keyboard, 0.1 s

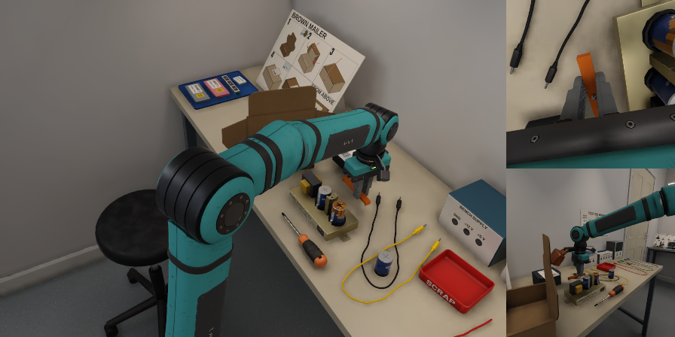R 290 843 883, 0 100 1, -91 0 -42, 15. Base. Camera 1703, 0 65 76, 100 0 0

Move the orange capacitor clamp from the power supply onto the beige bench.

> f6 s1 x15
